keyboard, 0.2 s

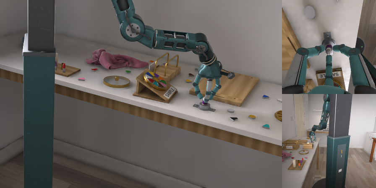R 328 711 1756, 0 100 2, -89 1 -46, 25, tips 0 -21 152, 18 10 152, -18 10 152. Base. Camera 761, 3 38 92, 100 -9 0

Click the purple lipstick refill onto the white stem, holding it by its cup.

> a2 r15 w1 q1 z2 thumb 0 -1 0 index 1 0 1
